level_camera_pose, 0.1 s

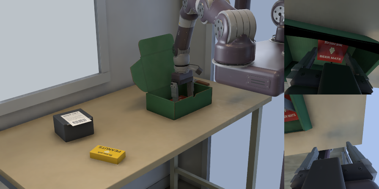R 411 498 1612, -2 100 2, 70 0 71, 94. L 170 612 1594, 5 100 -5, 72 0 69, 94. Base. Camera 1426, -1 35 94, 100 3 0
R603625653498600502570500571094 L542653648505600495572500569094 B500500500

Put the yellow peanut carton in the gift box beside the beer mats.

L542650648
